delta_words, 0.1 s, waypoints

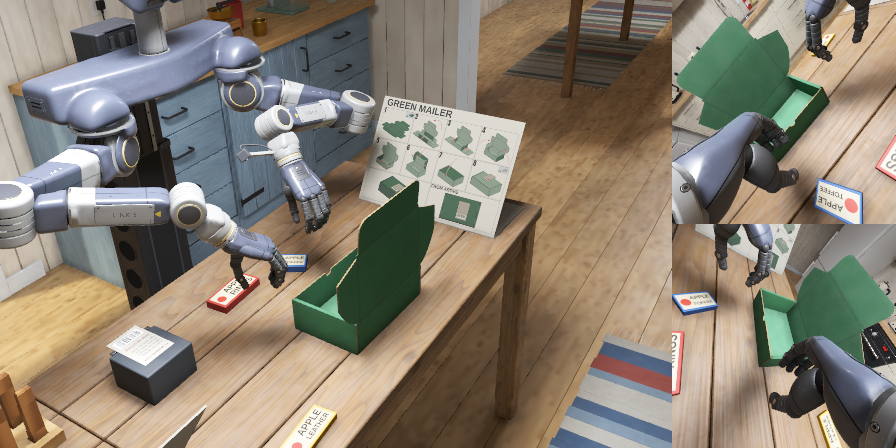R -203 805 1167, 0 100 0, 94 0 33, 41, tips 15 19 124, 21 75 125, 4 75 126, -13 75 122, -27 77 109. L -122 806 1390, 0 100 0, -59 0 81, 41, tips 15 -19 125, 21 -75 125, 4 -75 125, -12 -76 121, -28 -78 109. Base. Camera 959, -3 50 86, 100 6 0

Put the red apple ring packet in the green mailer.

R left 1 near 1 tipaway 0 open 1t500500500i500500500m500501499r500500500l500500500 L left 1 near 1 tipaway 0 close 1t500500500i500500500m500501500r500500500l500500500 B446441508
